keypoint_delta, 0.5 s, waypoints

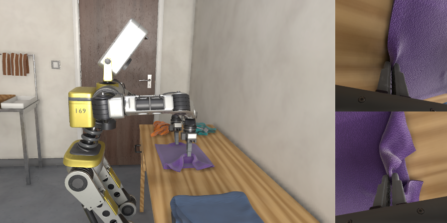R 138 530 1234, 2 99 -12, 16 -12 -98, 6. L 86 574 1500, 7 91 -40, 17 -41 -90, 4. Base. Camera 1363, 1 24 97, 100 -5 0

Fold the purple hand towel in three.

R500520501498501512499501503 L497500516500502504502499496 B500500500
